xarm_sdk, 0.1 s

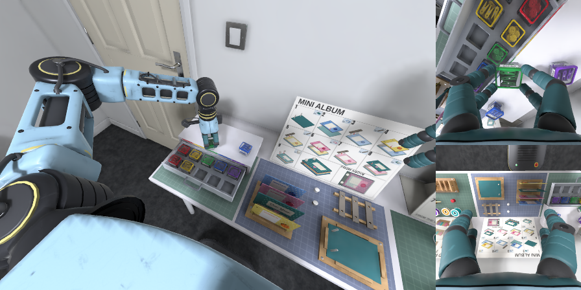R 356 -220 1232, 0 0 -100, 0 100 0, 112, tips 19 -66 131, 19 66 131, -19 66 131, -19 -66 131. L 457 243 925, 1 0 -100, 78 63 1, 38, tips 19 28 130, 19 -27 131, -19 -27 131, -19 28 131. Base. Head 27 52. Camera 120 34 1404, 55 28 -79, 45 -89 0
right.set_servo_cartesian([356.3, -220.3, 1231.6, -180.0, -0.1, -180.0])
right.set_gripper_position(850)
right.move_thumb(18.6, -65.9, 131.1)
right.move_index(18.6, 65.8, 131.2)
right.move_middle(-18.6, 65.8, 131.2)
right.move_ring(-18.6, -65.7, 131.2)
left.set_servo_cartesian([456.9, 243.3, 925.2, 179.7, 0.1, 129.0])
left.set_gripper_position(291)
left.move_thumb(19.2, 27.6, 130.3)
left.move_index(18.6, -26.8, 130.9)
left.move_middle(-18.6, -27.2, 130.8)
left.move_ring(-18.6, 27.8, 130.8)
base.move(0.0, 0.0, 0.0)
head.move(26.9, 52.0)

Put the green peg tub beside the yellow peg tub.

right.set_servo_cartesian([356.5, -220.3, 1231.5, -180.0, 0.0, -180.0])
right.move_index(18.6, 65.7, 131.2)
right.move_middle(-18.6, 65.7, 131.2)
left.set_servo_cartesian([411.3, 241.6, 925.2, 180.2, -0.1, 151.9])
left.set_gripper_position(178)
left.move_thumb(19.0, 15.7, 127.6)
left.move_index(18.6, -8.0, 125.1)
left.move_middle(-18.6, -8.2, 124.9)
left.move_ring(-18.6, 8.7, 125.0)
base.move(0.1, 0.0, 0.0)
